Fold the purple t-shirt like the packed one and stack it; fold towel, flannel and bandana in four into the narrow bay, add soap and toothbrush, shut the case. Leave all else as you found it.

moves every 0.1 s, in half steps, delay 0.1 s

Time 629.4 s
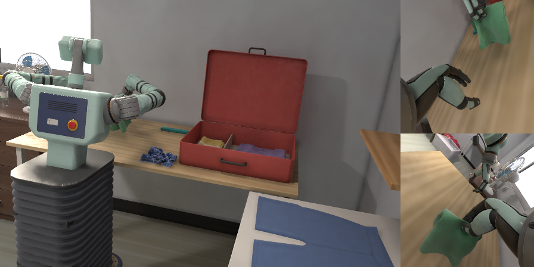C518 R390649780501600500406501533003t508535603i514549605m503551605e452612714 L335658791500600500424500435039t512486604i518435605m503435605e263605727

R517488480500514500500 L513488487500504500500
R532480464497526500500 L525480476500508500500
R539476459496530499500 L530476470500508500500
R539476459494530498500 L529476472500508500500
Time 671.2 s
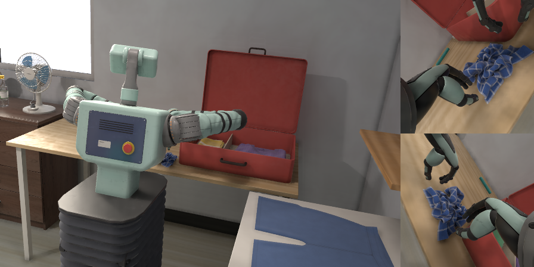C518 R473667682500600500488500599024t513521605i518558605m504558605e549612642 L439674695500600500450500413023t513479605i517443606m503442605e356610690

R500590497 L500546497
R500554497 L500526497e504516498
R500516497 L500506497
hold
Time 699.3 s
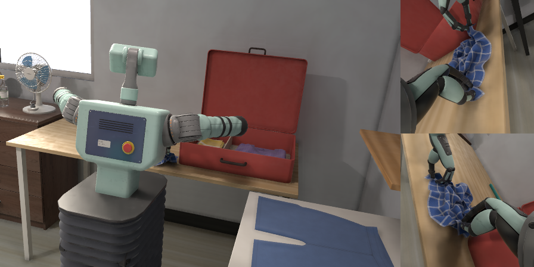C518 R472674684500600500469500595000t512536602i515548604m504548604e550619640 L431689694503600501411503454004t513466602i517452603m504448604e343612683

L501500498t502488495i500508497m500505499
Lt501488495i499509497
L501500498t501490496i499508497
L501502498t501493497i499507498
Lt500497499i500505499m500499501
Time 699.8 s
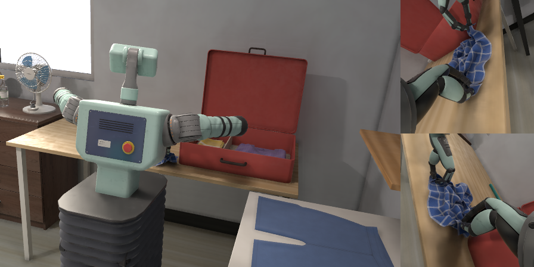C518 R472674684500600500469500595000t512536602i515548604m504548604e550619640 L432689695503600501411503454000t513463601i517452604m504454602e344612683

Lt500500501i500503500m500498502
Lt500499500
Lm500499501
L500502500t500497499i500503499
Lt501492497i500506498m500501500
L501502498t501489496i500509497m500502500
L503502500t502481491i499514494m500505498
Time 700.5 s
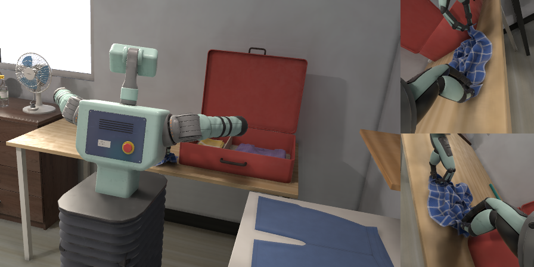C518 R472674684500600500469500595000t512536602i515548604m504548604e550619640 L432689695503600501411503454000t513464602i518453604m504454603e344612683

Lt503479489i499515493m500505498
Lt503478489i499516493m500505498
L504502498
hold
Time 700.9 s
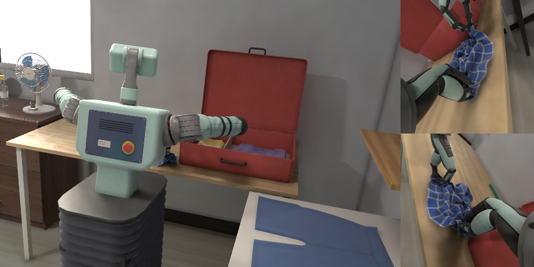C518 R472674684500600500469500595000t512536602i515548604m504548604e550619640 L432689695503600501411503454000t510461601i517453604m504458602e344612684

Li502517492m501504498
Lt507480489
L498502499
Li500517492
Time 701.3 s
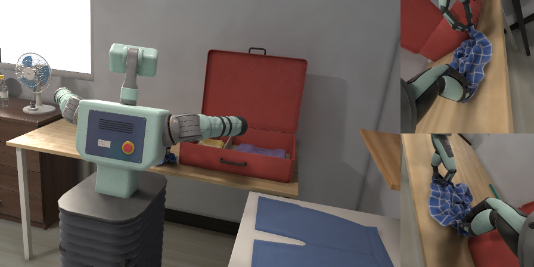C518 R472674684500600500469500595000t512536602i515548604m504548604e550619640 L433689695503600501411503454000t510462601i516453604m504457603e344612684

Li500517492
hold
hold
hold
hold
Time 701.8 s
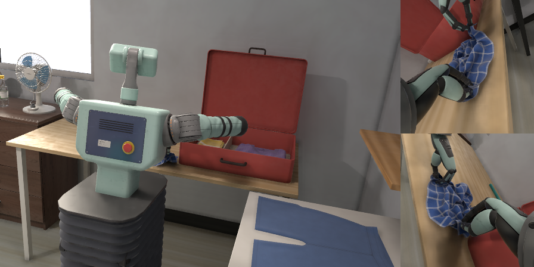C518 R472674684500600500469500595000t512536602i515548604m504548604e550619640 L433689695503600501411503454000t511461601i518455604m504457603e344612684

L498494499
L500488497
L501482498
R500496497 L501478498
R500492497500498500500 L498470499502498501500
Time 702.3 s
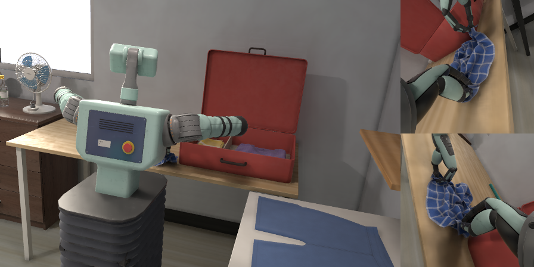C518 R472674684500600500469500595000t512536602i515548604m504548604e550619640 L433687695503600501411503454000t511461601i518455604m504457603e344611684

R498486499500496500500 L496460499500498503500
R498484499 L497456497499498502500
R498484499500496500500 L497454497500496503500
R498484499 L496454499499496504500
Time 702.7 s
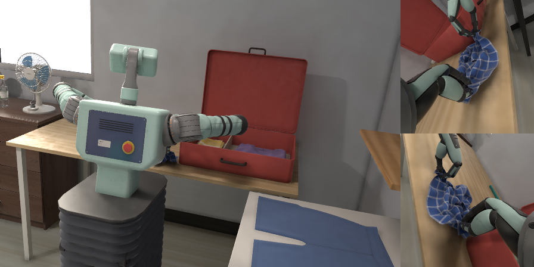C518 R472672684500600500468500595000t512536602i515548604m504548604e550617640 L432679695502600501412502453000t511461601i518455604m504457603e343605683

R498480499500496500500 L496454502
R499462502499496502500 L496448502499498502500
R499444504499496502500 L495438503
R498438506498494499500 L495434506499500504500
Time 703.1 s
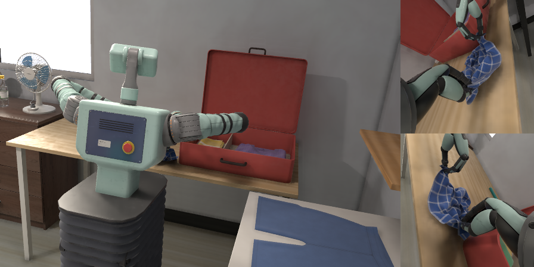C518 R472667685500600499465501594000t512536602i515548604m504548604e551613640 L431669696500600500413500451000t511461601i518455604m504457603e342597681

R496436505497494497500 L495436506
R498436506498496499500 L492436506499500502500e494458482
R498436506498496499500 L492436506499500502500e494460482
R498436506498494499500 L495434506497498503500
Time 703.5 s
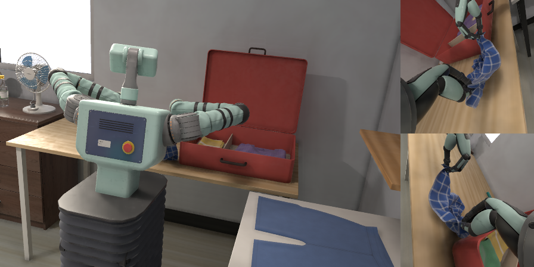C518 R471654686501600498461502592000t512536602i515548604m504548604e550604640 L429655698498600499413498451000t511461601i518455604m504457603e340587678

R501436506497494500500 L495436506
R501436506497496500500 L495436506499500502500
R498436506498496499500 L495436506499500502500
R498438506497494497500 L492434506499500504500
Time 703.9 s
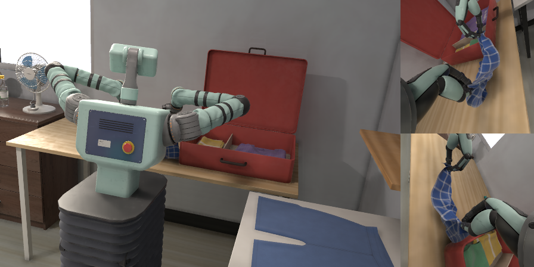C518 R471640688501600496458504591000t512536602i515548604m504548604e549595640 L428641699497600498413496450000t511461601i518455604m504457603e338580674

R498436506497494497500 L493434505
R498436506498494499500 L493436505499500502500
R499438504498496499500 L495436506499498502500
R499436504498496499500 L495436506
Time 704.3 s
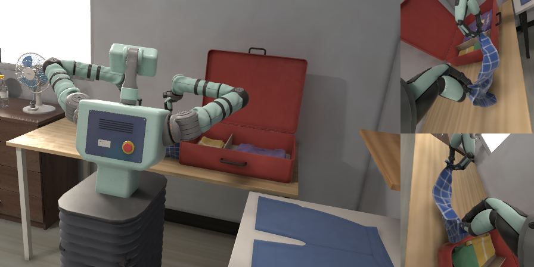C518 R470626690503600495454506588000t512536602i515548604m504548604e547587640 L426627701495600497413494450000t511461601i518455604m504457603e337576671

R498436506498494499500t504522489 L493436505499500504500
R498438506498494499500 L493434505
R499442504497496500500 L495438506499500502500e511478493
R500462503i502482492 L497462503
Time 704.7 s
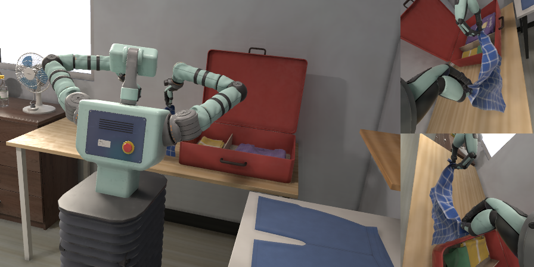C518 R470613691504600493450508586000t512536602i515548605m504548604e544580639 L425613703493600496414492450000t511461601i518454604m504457603e338572669

hold
hold
hold
hold
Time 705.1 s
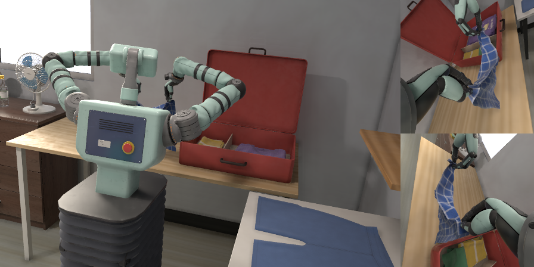C518 R470608692504600492450509586000t512537602i515548605m504548604e543578640 L424609703493600496414492450000t511461601i518454604m504457603e339570668

Rm500492496
hold
L500496497
hold
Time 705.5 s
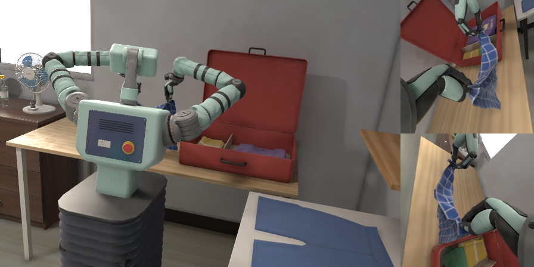C518 R470608692504600492450509586000t512537602i515548605m503548604e543578639 L424609703493600496414492450000t511461601i518454604m504457603e339570668

Ri501481491
hold
hold
hold
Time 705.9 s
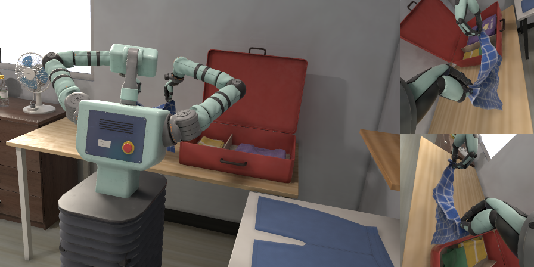C518 R470608692504600492450509586000t513537602i518548605m503548604e543578639 L424609703493600496414492450000t511461601i518454604m504457603e339570668

hold
hold
hold
hold
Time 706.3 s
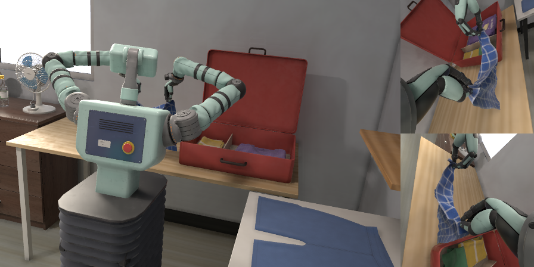C518 R470608692504600492450509586000t514537602i518548605m503548604e543578639 L424609703493600496414492450000t511461601i518454604m504457603e339570668

hold
hold
hold
hold
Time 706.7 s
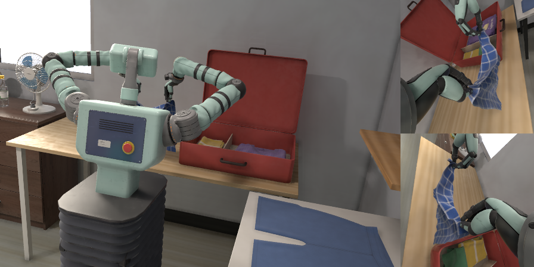C518 R470608692504600492450509586000t514537602i518548605m503548604e543578639 L424609703493600496414492450000t511461601i518454604m504457603e339570668

hold
hold
hold
hold
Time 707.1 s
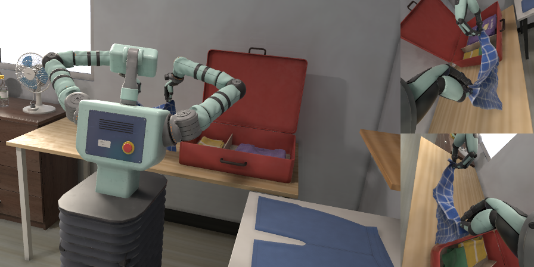C518 R470608692504600492450509586000t514537602i518548605m503548604e543578639 L424609703493600496414492450000t511461601i518454604m504457603e339570668

hold
hold
hold
hold
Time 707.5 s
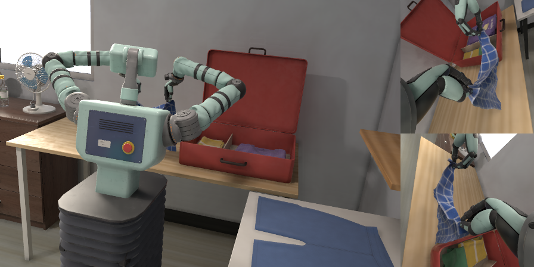C518 R470608692504600492450509586000t514537602i518548605m503548604e543578639 L424609703493600496414492450000t511461601i518454604m504457603e339570668

hold
hold
hold
B500505500
B500515500
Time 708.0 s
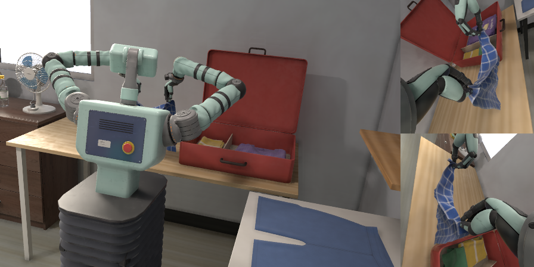C518 R470608692504600492450509586000t514537602i518548605m503548604e543578639 L424609703493600496414491450000t511461601i518454604m504457603e339570668

R494496498 B500526500
B500536499
B500545499
B500553500
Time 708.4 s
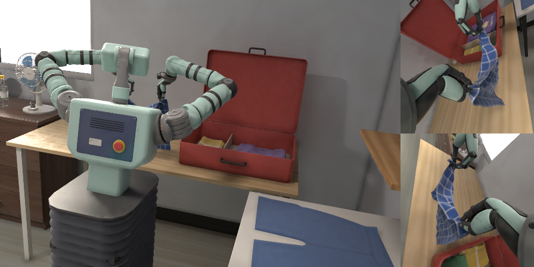C518 R458608695504600492450509586000t514537602i518548605m503548604e533578642 L412609707492600496414491450000t511461601i518454604m504457603e328570670

B500559500
B500563499
B500564499
B500564500
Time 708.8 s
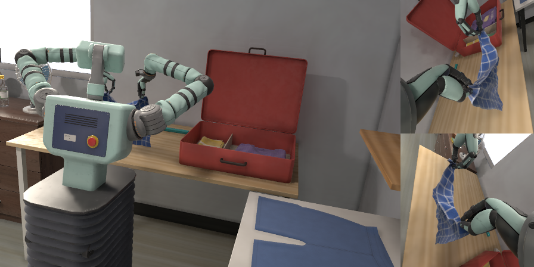C518 R432608701504600492450509586000t514537602i518548605m503548604e509578648 L387609713493600496414491450000t511461601i518454604m504457603e304570677

B500563500
B500559499
B501553499
B501545500
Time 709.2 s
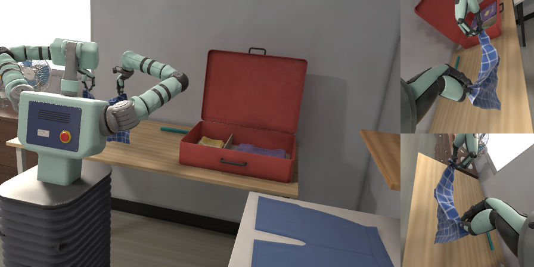C518 R405608709504600492450509586000t514537602i518548605m503548604e482578655 L360609720493600496414492450000t511461601i518455604m504457603e278570684

B500536500
B500526500
B500515500
hold
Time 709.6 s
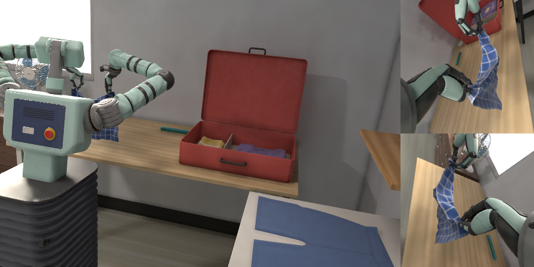C518 R392608712504600492450509586000t514537602i518548605m503548604e466579659 L346609724493600496414492450000t511461601i518455604m504457603e262569689

hold
hold
hold
hold
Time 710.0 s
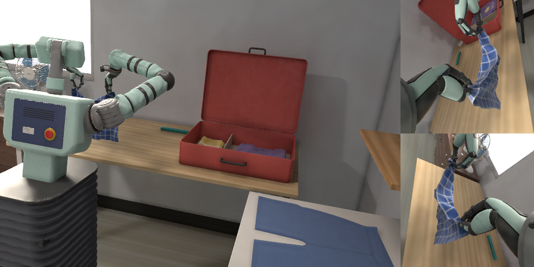C518 R393608712504600492450509586000t514537602i518548605m503548604e465578659 L347609724492600496414491450000t511461601i518455604m504457603e261570689

hold
hold
hold
hold
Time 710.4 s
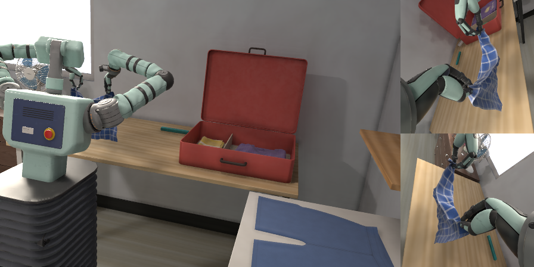C518 R392608712504600492450509586000t514537602i518548605m503548604e465578660 L346609724493600496414492450000t511461601i518455604m504457603e260570689

R506506489499500504500 L488506493497500497500
R508516481495500509500 L475514490491498495500
R509520476495500509500 L471516489489498494500
R509518479495500509500 L472516490491498495500
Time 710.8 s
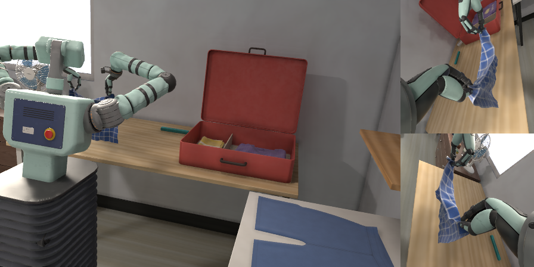C518 R393611710500600490450509586000t514537602i518548605m503548604e467580658 L343611723495600492414492450000t511461601i518455604m504457603e258571688

R506510487 L482508493
hold
L500498497
R501498498
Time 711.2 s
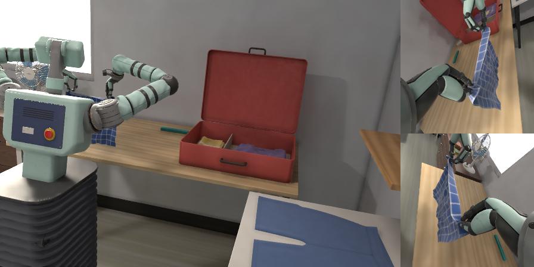C518 R394613708497599488450508586000t514537602i518548605m503548604e470583656 L340613722497599489414492450000t511461601i518455604m504457603e254574686

hold
hold
hold
hold
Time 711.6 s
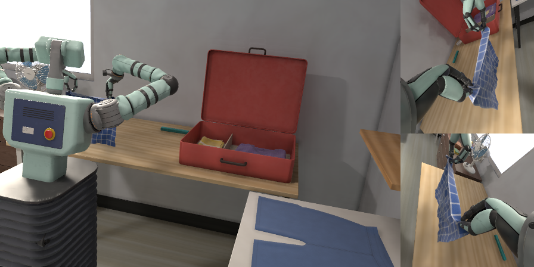C518 R394613708497599488450509586000t514537602i518548605m503548604e470583656 L340613722497599489414492450000t511461601i518455604m504457603e254574686

hold
hold
hold
hold
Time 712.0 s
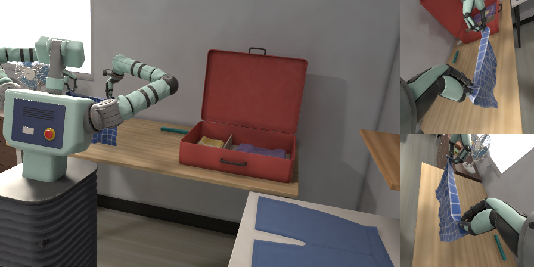C518 R394613708497599488450509586000t514537602i518548605m503548604e470583656 L340613722497599489414492450000t511461601i518455604m504457603e254574686

hold
hold
hold
hold
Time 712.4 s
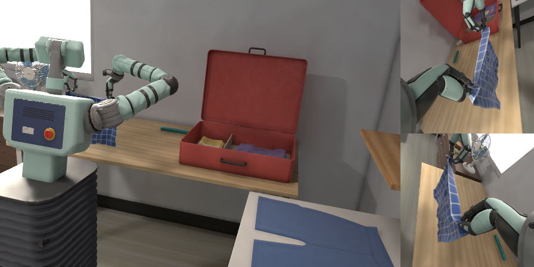C518 R394613708497599488450509586000t514537602i518548605m503548604e470583656 L340613722497599489414492450000t511461601i518455604m504457603e254574686

hold
hold
hold
hold
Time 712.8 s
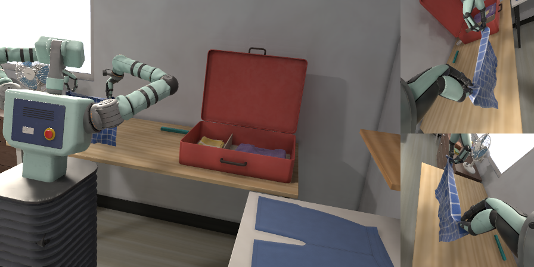C518 R394613708497599488450509586000t514537602i518548605m503548604e470583656 L340613722497599489414492450000t511461601i518455604m504457603e254574686

hold
hold
hold
hold
